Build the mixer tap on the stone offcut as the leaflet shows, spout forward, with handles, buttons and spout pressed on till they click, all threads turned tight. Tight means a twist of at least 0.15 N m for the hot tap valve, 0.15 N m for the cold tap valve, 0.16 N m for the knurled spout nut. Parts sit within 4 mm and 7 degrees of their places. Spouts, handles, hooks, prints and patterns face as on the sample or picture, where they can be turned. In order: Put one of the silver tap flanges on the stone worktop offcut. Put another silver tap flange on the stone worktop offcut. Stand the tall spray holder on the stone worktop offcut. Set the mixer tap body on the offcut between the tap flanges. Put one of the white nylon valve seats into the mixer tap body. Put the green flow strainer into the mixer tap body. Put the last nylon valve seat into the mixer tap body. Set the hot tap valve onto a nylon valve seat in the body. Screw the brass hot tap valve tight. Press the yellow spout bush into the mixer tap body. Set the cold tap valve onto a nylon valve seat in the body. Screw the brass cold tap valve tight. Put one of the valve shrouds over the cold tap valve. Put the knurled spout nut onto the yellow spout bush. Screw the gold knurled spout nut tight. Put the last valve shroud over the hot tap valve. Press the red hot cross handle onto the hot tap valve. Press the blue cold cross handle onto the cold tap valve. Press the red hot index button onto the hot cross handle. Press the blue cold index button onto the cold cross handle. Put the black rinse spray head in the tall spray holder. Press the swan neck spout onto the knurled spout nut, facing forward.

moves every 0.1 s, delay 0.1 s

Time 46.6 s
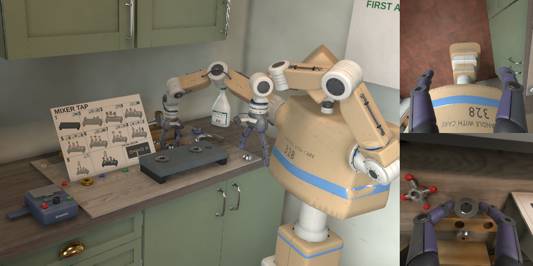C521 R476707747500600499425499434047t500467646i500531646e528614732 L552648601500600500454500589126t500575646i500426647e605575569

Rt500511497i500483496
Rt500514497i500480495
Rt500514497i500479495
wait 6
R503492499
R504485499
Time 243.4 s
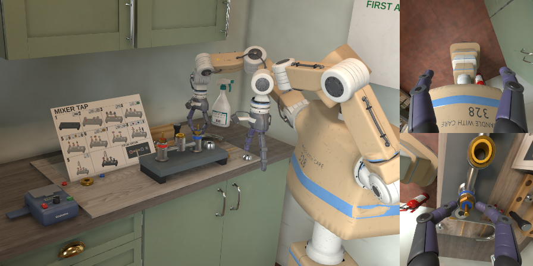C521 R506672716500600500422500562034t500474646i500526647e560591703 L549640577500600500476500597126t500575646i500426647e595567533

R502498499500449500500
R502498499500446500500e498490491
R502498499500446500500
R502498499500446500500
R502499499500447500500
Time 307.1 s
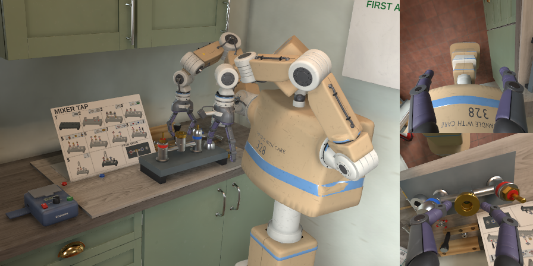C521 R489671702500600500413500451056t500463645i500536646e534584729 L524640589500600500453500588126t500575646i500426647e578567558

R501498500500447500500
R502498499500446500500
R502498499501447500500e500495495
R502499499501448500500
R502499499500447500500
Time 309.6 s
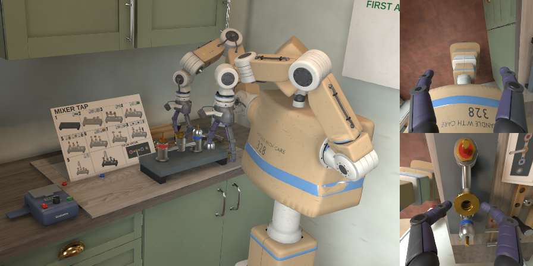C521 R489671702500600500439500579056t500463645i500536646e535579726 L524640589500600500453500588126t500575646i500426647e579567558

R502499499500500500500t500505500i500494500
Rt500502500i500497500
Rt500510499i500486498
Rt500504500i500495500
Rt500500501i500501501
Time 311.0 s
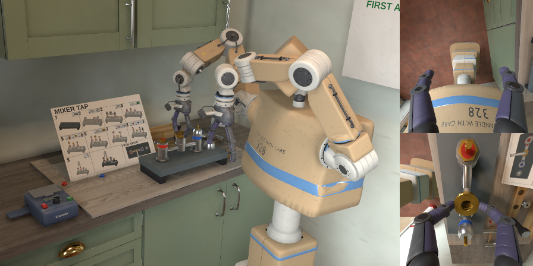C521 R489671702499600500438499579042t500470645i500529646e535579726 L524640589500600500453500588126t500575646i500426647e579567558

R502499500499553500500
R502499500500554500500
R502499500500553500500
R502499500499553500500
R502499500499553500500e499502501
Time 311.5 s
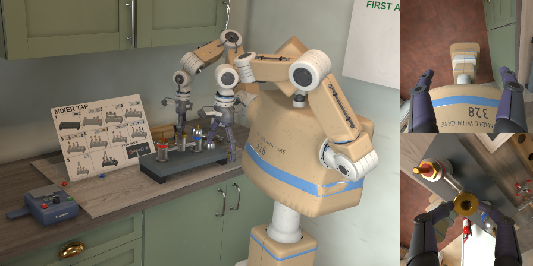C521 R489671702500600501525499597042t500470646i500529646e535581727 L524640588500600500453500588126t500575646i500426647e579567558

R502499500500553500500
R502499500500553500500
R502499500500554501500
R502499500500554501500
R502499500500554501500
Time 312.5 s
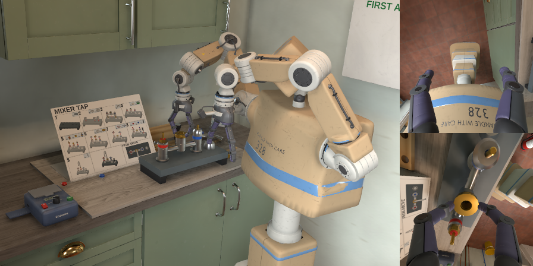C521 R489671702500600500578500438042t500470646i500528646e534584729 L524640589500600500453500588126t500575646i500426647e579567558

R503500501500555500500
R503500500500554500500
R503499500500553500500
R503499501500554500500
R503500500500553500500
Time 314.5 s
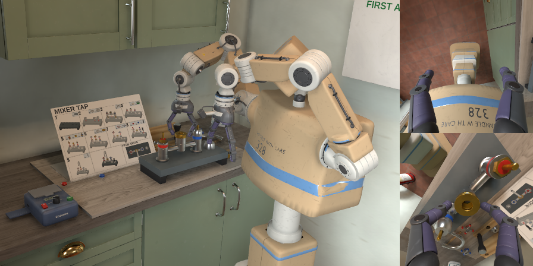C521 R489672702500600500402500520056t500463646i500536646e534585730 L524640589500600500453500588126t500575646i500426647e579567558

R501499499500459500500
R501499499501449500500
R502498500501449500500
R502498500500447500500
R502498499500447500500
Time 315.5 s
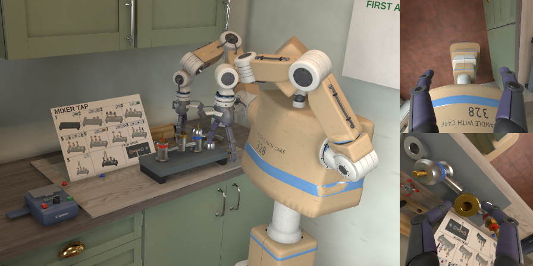C521 R489672702500600500492500400056t500463646i500536646e535582728 L524640589500600500453500588126t500575646i500426647e579567558

R502499500500448500500
R501499500500448500500
R501498500500447501500e499495496
R502498499500448501500
R502498499501452500500
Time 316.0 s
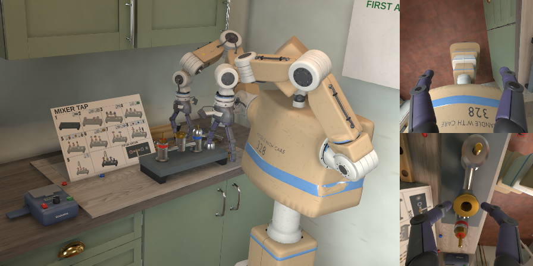C521 R489672702500600500578500438056t500463646i500536646e535581727 L524640589500600500453500588126t500575646i500426647e579567558

R502499499501469500500
R501498500500489500500
R501498500
Rt500506500i500494500
Rt500502500i500497500
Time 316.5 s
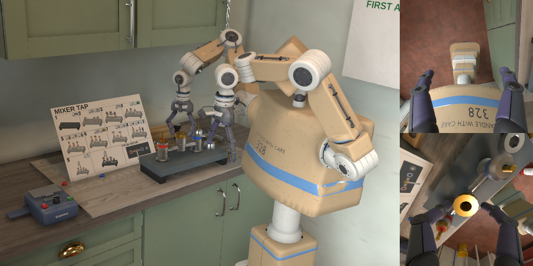C521 R489672702500600500598500480056t500463646i500536646e535580726 L524640589500600500453500588126t500575646i500426647e578567558

Rt500509499i500485498
Rt500499500i500495500
Rt500500501i500500501
Rt500510498i500487497
Rt500520495i500474492
Rt500525492i500466486
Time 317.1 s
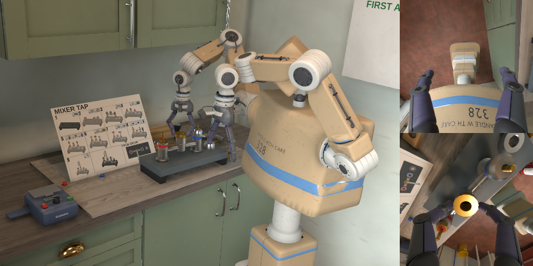C521 R489672702500600500598500480043t500469646i500529646e535580726 L524640589500600500453500588126t500575646i500426647e578567558

Ri500467487
Rt500525492i500465486
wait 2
R502499499500519500500
R502499499500538500500
R502499500500545500500
R502499500500546500500
R502499500500545500500
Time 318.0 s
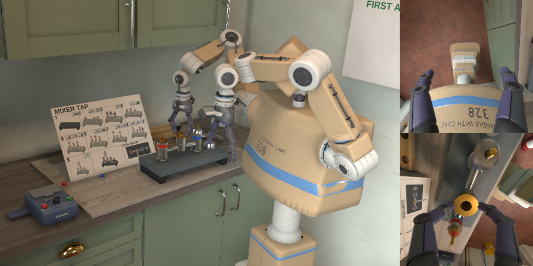C521 R489672702500600500579500439042t500470645i500528646e535580727 L524640589500600500453500588126t500575646i500426647e578567558

R502499500500544500500
R502499500500540500500
R502499500500535500500e499501500
R502499500500533500500
R502499500500532500500
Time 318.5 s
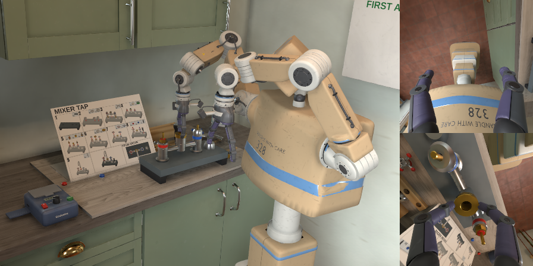C521 R489672702500600500515500401042t500470645i500529646e534582728 L524640589500600500453500588126t500575646i500426647e579567558

R502499500500531500500
R502499500500530500500
R502499500500531500500
R502499500500532500500
R502499500500532501500
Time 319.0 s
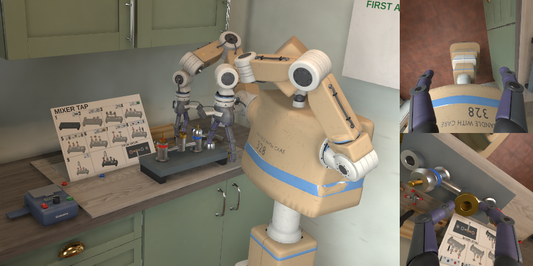C521 R489672702500600500458500409042t500471645i500529646e534583728 L524640589500600500453500588126t500575646i500426647e579567558

R502499500500532501500
R502499500500531500500
R502499500500496500500
hold
hold
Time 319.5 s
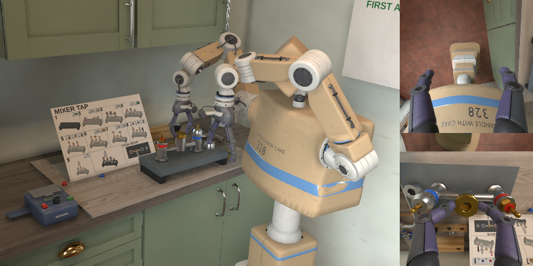C521 R489672702500600500427500432041t500472645i500529646e534584729 L524640589500600500453500588126t500575646i500426647e579567558

hold
hold
R501499499500505500500
R501498499500510500500
R501499500500507501500
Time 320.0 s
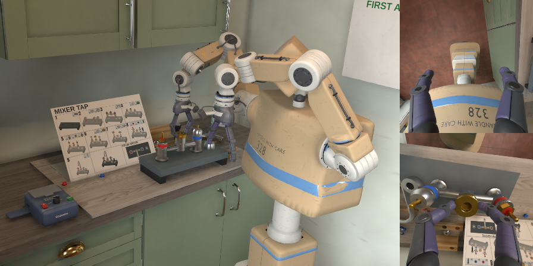C521 R489672702500600501427500431041t500471645i500529646e534584729 L524640589500600500453500588126t500575646i500426647e579567558

R502499500
R502499500500501500500
hold
Rt500517495i500472491
Rt500506499i500490498
Rt500499500i500501500
Rt500497500i500503500
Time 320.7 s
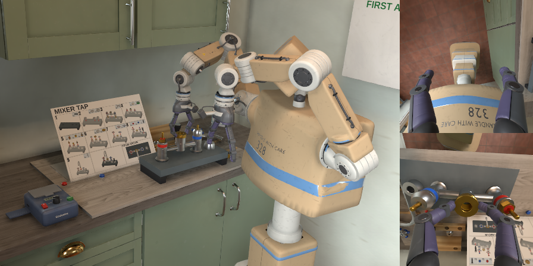C521 R489671702499600500425500434042t500471646i500530646e534584729 L524640589500600500453500588126t500575646i500426647e579567558

Rt500495500i500504500
Rt500494500i500505500
R501498499i500505500
Ri500503500
R502497499i500501500
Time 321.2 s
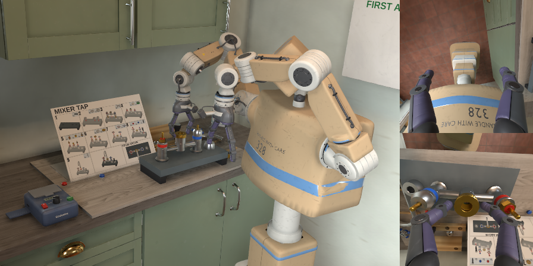C521 R489672702500600500424500434055t500464645i500536646e534584729 L524640589500600500453500588126t500575646i500426647e579567558

R502493499
R501488501500500501500t500501500i500499500
R497487511499500503500t500500501
R492491523498500506500
R488504534497500510500
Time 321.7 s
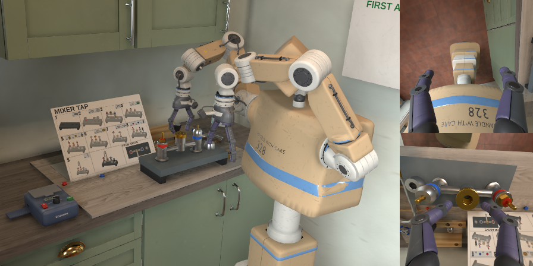C521 R488668705496600499425497434055t500464646i500536646e537583729 L524640588500600500453500588126t500575646i500426647e579567558

R485515541497500512500
R483519544497500511500
R482519545497500510500
R482516545498500509500
R481513546500500507500
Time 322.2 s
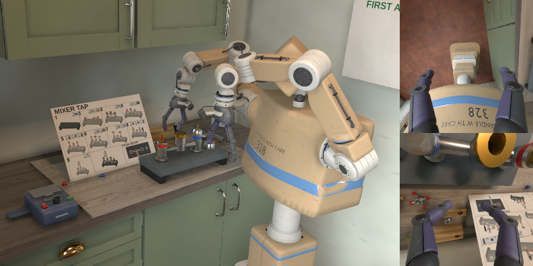C521 R478676728478597492427478435055t500464646i500536646e546593738 L524640589500600500453500588126t500575646i500426647e579567558

R481510547501500503500
R480508547501500499500
R478507548502500496500
R479507544504500494500
R484508535504500493500
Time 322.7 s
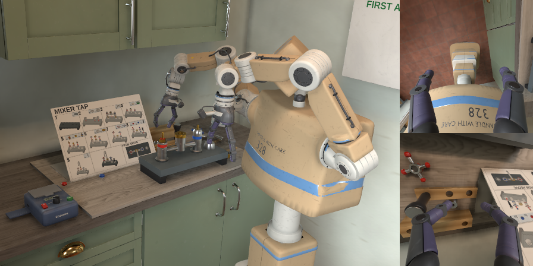C521 R466682753479597492427479435055t500464646i500536646e534599738 L524640589500600500453500588126t500575646i500426647e579567557

R488509526503500494500
R491509522503500494500
R492512520503500494500
R495524511503500493500
R499533503504500492500
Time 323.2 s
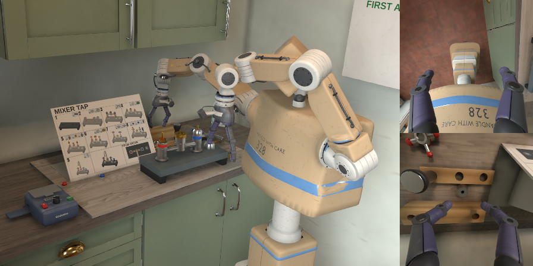C521 R459689767492600497426492434055t500464646i500536646e510606729 L524640589500600500453500588126t500575646i500426647e579567557

R503528499503500494500
R504516498
R503506498500500500500
R503501498
hold
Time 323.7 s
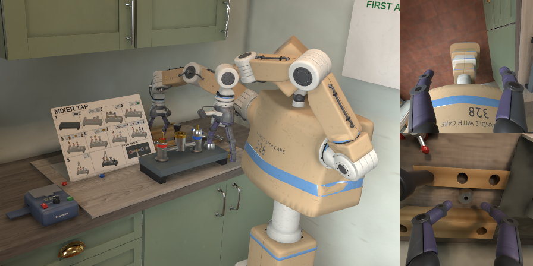C521 R459700767500600500425500433055t500464646i500536646e503614726 L524640589500600500453500588126t500575646i500426647e579567557

hold
hold
hold
R503497498
hold
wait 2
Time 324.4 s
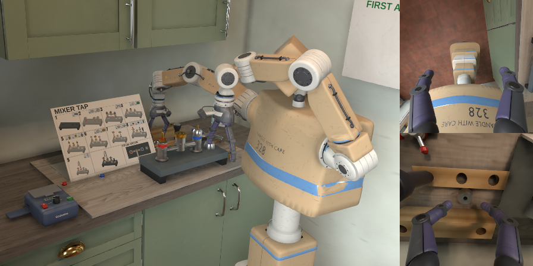C521 R459700767499600500425499433055t500464646i500536646e503614726 L524640589500600500453500588126t500575646i500426647e579567557

R504503499501501500500
R505508499t500505499i500495500
R505514499t500504499
R504518499500501500500t500504500
R504516499t500504500i500494499
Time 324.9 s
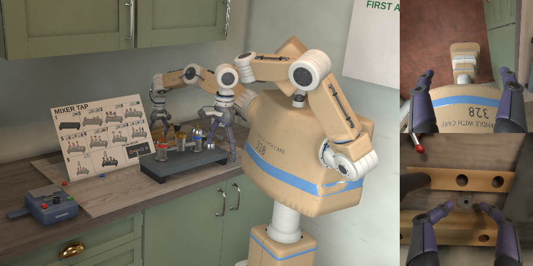C521 R460705767500600500425500434048t500467646i500532646e503616727 L524640589500600500453500588126t500575646i500426647e579567557

R503510499500500500500t500500501i500499500
R503504498t500499500
hold
hold
Rt500505500i500495500
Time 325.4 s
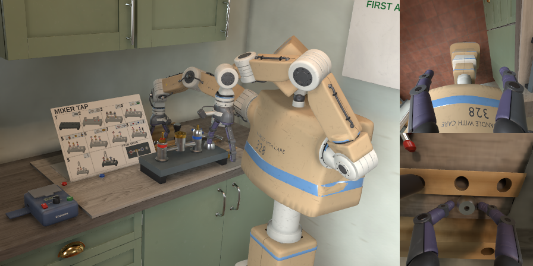C521 R460710767500600500424500434046t500468646i500530646e503619727 L524640589500600500453500588126t500575646i500426647e579567557

R502498499
Rt500505500
Rt500502500i500500501
Rt500505499i500493499
Rt500510497i500485496
Rt500513496i500479493
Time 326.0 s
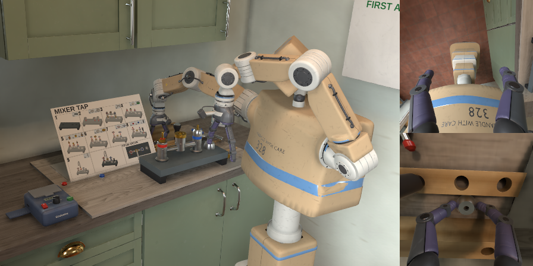C521 R460710767500600500425500434038t500473646i500527647e503619727 L524640589500600500453500588126t500575646i500426647e579567557

Ri500481493
Rt500514496i500480493
hold
Ri500481494
R503496499
R503491499
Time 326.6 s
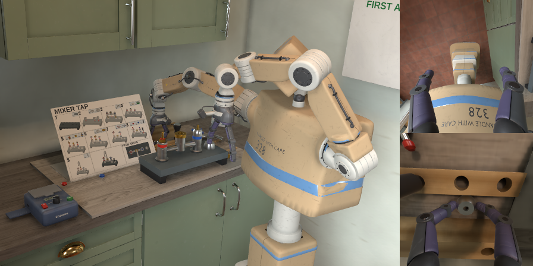C521 R460710767500600500425500434035t500474646i500525646e503620727 L524640589500600500453500588126t500575646i500426647e579567557

R502484498501499500500
R502472494502498501500
R504461490503496501500
R511459484504494501500e517461502
R518464480504494500500e524460503
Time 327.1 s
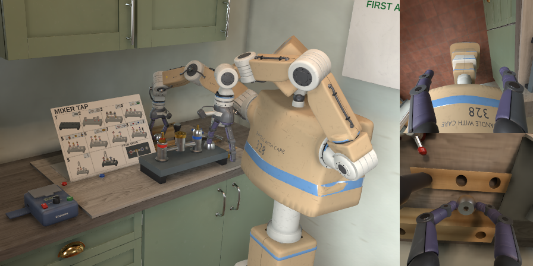C521 R460699765499600503427501432035t500474646i500525646e505611727 L524640589500600500453500588126t500575646i500426647e579567557

R524466478504493500500e530462504
R530467474505491500500e536463503
R535469471505490500500e539464500
R536471469504489499500
R534472467503489498500
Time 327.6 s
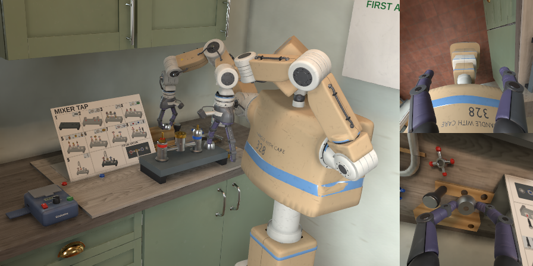C521 R473682753496599512438507422035t500474646i500525646e525589730 L524640589500600500453500588126t500575646i500426647e579567557

R531474463502489498500e530480493
R527475459500488498500e527491500
R521475456499487497500e519500505
R513476454499487497500e507498500
R503479451498488497500
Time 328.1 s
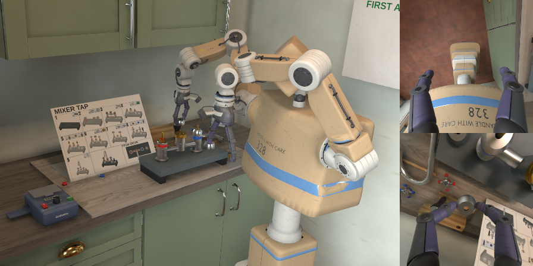C521 R488669734495599515456511411035t500474646i500525646e542580729 L524640589500600500453500588126t500575646i500426647e578567558

R494482449496489497500
R487485449495489497500
R483488450495489497500
R479491452494490497500
R476494453494491498500e465502485
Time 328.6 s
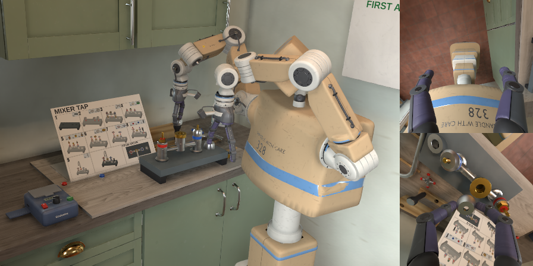C521 R484660708497600509476508403035t500474646i500525646e535575722 L524640589500600500453500588126t500575646i500426647e578567558

R476499457494493498500e465505486
R480503466495495499500
R488505479496497500500
R495505489497498500500
hold
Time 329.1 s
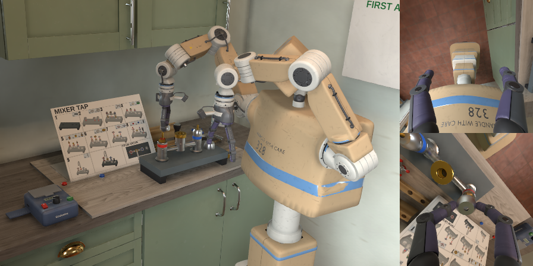C521 R473661689500600501488501401035t500474646i500525646e521576714 L524640589500600500453500588126t500575646i500426647e579567558

R501499498
hold
hold
hold
hold
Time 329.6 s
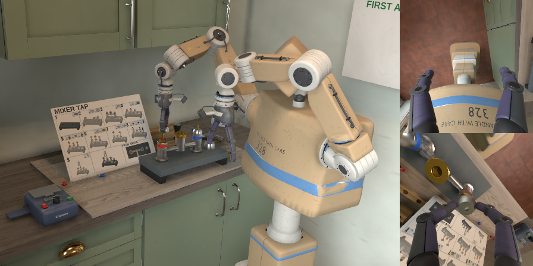C521 R472662688500600500489500401035t500474646i500525646e520577714 L524640589500600500453500588126t500575646i500426647e579567558

hold
hold
R501499500
hold
R501499500
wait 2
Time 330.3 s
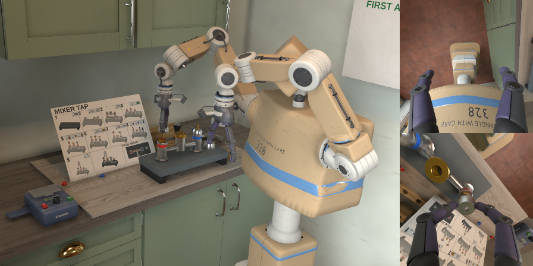C521 R472662688500600500489500401035t500474646i500525646e520577714 L524640589500600500453500588126t500575646i500426647e579567558

hold
R501500500
R501502500
R501503500
R501504500
R501504500
R501504500
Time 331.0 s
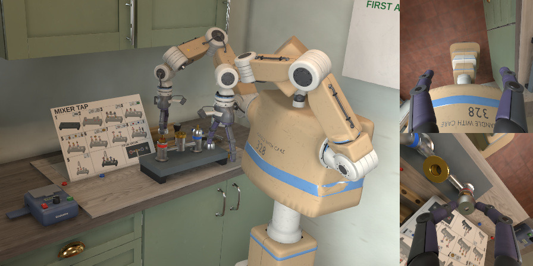C521 R471664688500600500489500401035t500474646i500525646e519578715 L524640589500600500453500588126t500575646i500426647e579567558

R501504500
R501504500
R502504500
R502504499
R502504499
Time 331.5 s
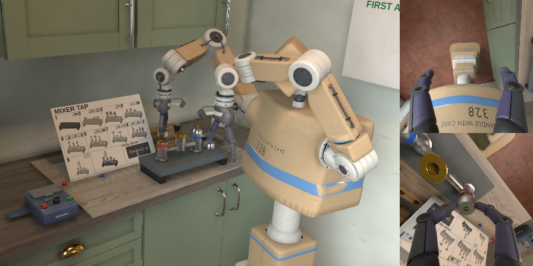C521 R471667688500600500489500401035t500474646i500525646e517579715 L524640589500600500453500588126t500575646i500426647e579567558

R501504499
R501503500
R502503500
R502504499
R502504499
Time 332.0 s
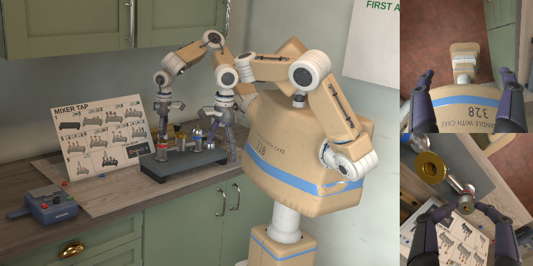C521 R471670688500600500489500401035t500474646i500525646e516581716 L524640589500600500453500588126t500575646i500426647e579567558

R501504500
R502504500
R502503499
R502503499
hold
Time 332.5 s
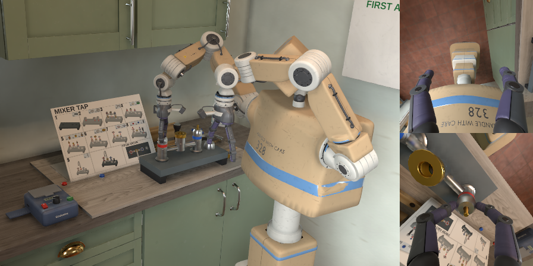C521 R471673688500600500489500401035t500474646i500525646e515582717 L524640589500600500453500588126t500575646i500426647e579567558

R502498500
hold
hold
hold
hold
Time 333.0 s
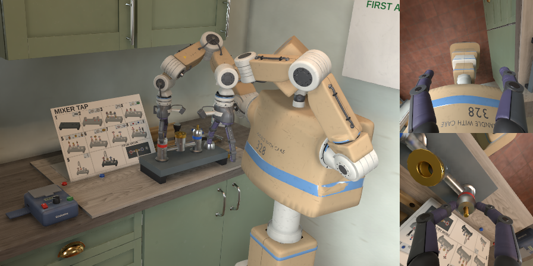C521 R471673688500600500489500401035t500474646i500525646e515582717 L524640589500600500453500588126t500575646i500426647e579567558

hold
Rt500513496
Rt500506498i500491498
Rt500499500i500501500
Rt500498500i500502500
Rt500496500i500504500
Rt500496500i500504500
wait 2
Rt500499500
R501495499i500501500
R501488499t500501500i500499500
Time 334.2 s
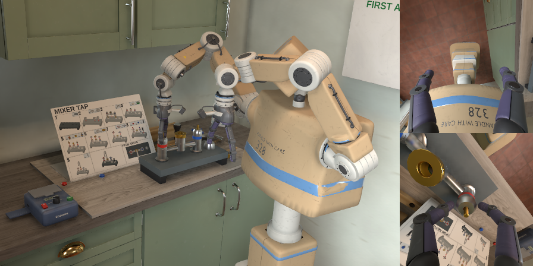C521 R471673688500600500489500401046t500468646i500531646e515582717 L524640589500600500453500588126t500575646i500426647e579567558

R503478504501502500500t500502500i500497500
R506469510501505500500t500506499i500491498
R511469523501510501500t500502500i500497500
R516479538501514500500t500507499i500490498
R520492547502518500500t500502500i500497500
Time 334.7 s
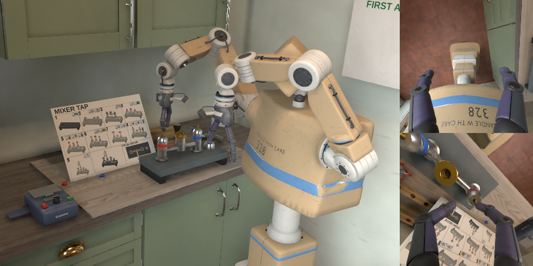C521 R474661696499600501478501402037t500472645i500526646e522578718 L524640588500600500453500588126t500575646i500426647e579567558

R521503549502521500500t500499501i500503501e525503516
R521511549502523500500t500497501e524503513
R521516548502525501500
R521521546502526501500
R520525545502526501500
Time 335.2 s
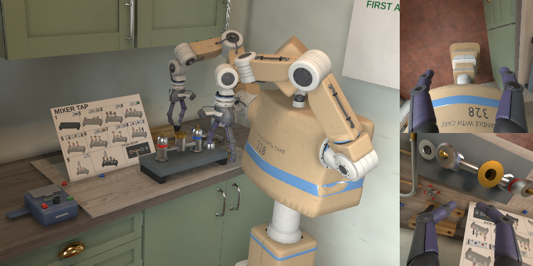C521 R484666722499600503441502420038t500472646i500527646e536581728 L524640589500600500453500588126t500575646i500426647e579567558

R519528544501526500500
R518529543500525500500
R517531543500524501500
R516533542500523501500
R514533539500520500500
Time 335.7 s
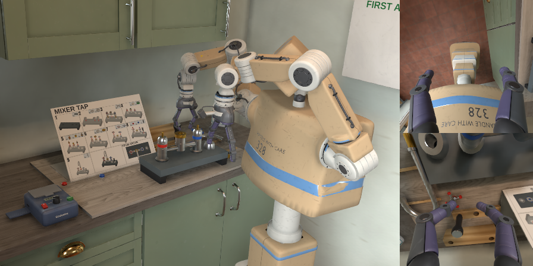C521 R493682745499600502411500454038t500472646i500527646e544591736 L524640589500600500453500588126t500575646i500426647e579567558

R512533534499516500500
R509528525500511500500
R506520514501507500500
R503511505
hold
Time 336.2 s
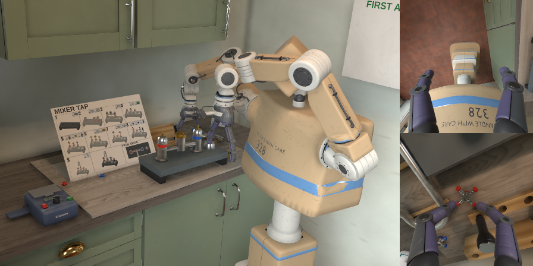C521 R497697759500600500403500476038t500472646i500527646e543600741 L524640589500600500453500588126t500575646i500426647e579567557

hold
hold
R502503500
R502509500t500505500i500495500
R501515499
